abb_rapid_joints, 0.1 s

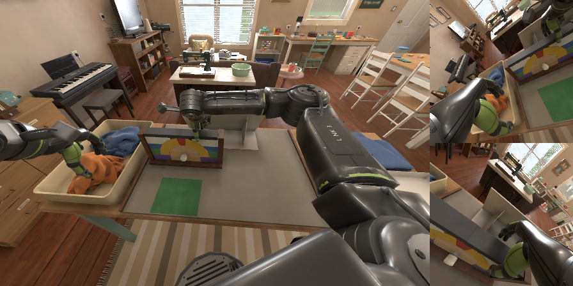R joints 94 28 -95 96 56 -89 93, 562 -121 982, 0 -1 -100, 91 -41 0, 62, tips 15 7 125, 24 85 126, 7 85 126, -10 40 60, -22 40 54. L joints 86 59 -63 127 71 -89 53, 435 199 1076, 1 1 -100, -98 19 0, 62, tips 14 -8 124, 24 -85 125, 6 -85 125, -10 -40 66, -21 -39 60. Torso joints 409. Base. Head -20 45. Camera 100 -27 1386, 66 -24 -71, -34 -94 0
T_ROB_R: MoveAbsJ [94.3,28.4,-94.7,95.9,56.3,-89.1,92.5], vmax, fine, tool0;
T_ROB_R: g_MoveTo 62.4;
T_ROB_R: Set_thumb [14.7,7.4,124.6];
T_ROB_R: Set_index [23.8,84.7,125.5];
T_ROB_R: Set_middle [6.6,84.8,125.8];
T_ROB_R: Set_ring [-9.9,40.3,59.7];
T_ROB_R: Set_little [-21.9,40.3,53.9];
T_ROB_L: MoveAbsJ [86.0,59.0,-63.5,127.3,71.2,-88.7,53.5], vmax, fine, tool0;
T_ROB_L: g_MoveTo 62.0;
T_ROB_L: Set_thumb [14.4,-8.2,124.4];
T_ROB_L: Set_index [23.6,-85.0,125.2];
T_ROB_L: Set_middle [6.2,-85.4,125.2];
T_ROB_L: Set_ring [-9.8,-39.9,66.0];
T_ROB_L: Set_little [-21.4,-38.8,59.5];
Set_torso [408.8];
Set_base [0.0,0.0,0.0];
Set_head [-20.0,45.0];

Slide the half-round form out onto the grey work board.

T_ROB_R: g_MoveTo 62.6;
T_ROB_R: Set_thumb [15.2,7.6,124.6];
T_ROB_R: Set_index [23.8,85.6,125.5];
T_ROB_R: Set_middle [6.6,86.0,125.7];
T_ROB_R: Set_ring [-10.5,40.2,63.1];
T_ROB_R: Set_little [-21.3,39.7,56.7];
T_ROB_L: g_MoveTo 62.3;
T_ROB_L: Set_thumb [14.5,-8.3,124.4];
T_ROB_L: Set_middle [6.2,-85.7,125.1];
T_ROB_L: Set_ring [-9.8,-39.9,66.1];
T_ROB_L: Set_little [-21.1,-38.9,59.0];
Set_base [-0.1,0.1,0.0];
